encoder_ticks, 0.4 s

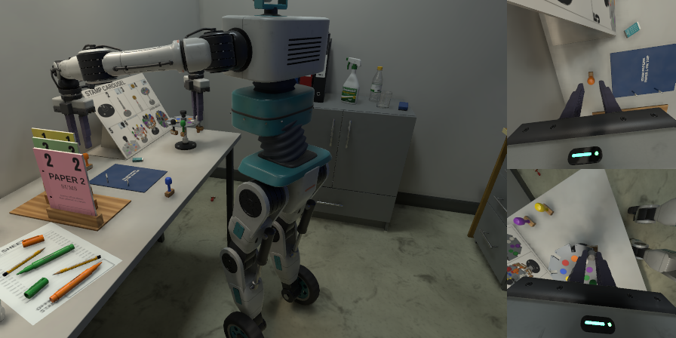R joints 92 10 -104 87 -87 76 -7, 450 3 893, 0 0 -100, -99 12 0, 21. L joints 79 51 -89 58 88 -81 -54, 554 452 865, 0 0 -100, -88 -48 0, 38. Torso joints 387. Base. Camera -627 837 1313, 60 -67 -44, -74 -68 2
3100,2163,866,3034,1060,2918,1965,21,2951,2626,1041,2708,3046,1129,1435,38,387,0,0,2048

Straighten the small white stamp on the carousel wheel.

3104,2163,869,3035,1063,2921,1965,13,2951,2626,1041,2708,3046,1129,1436,38,387,0,0,2048
